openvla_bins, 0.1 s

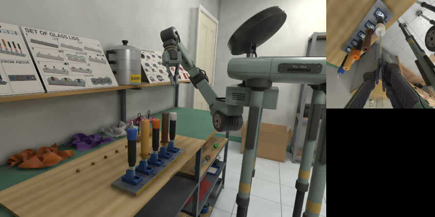R 51 -123 924, 9 97 -22, 97 -3 24, 3. Base. Camera 427, 3 -98 -19

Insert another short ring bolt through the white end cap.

128 140 130 128 128 128 0 128 128 128
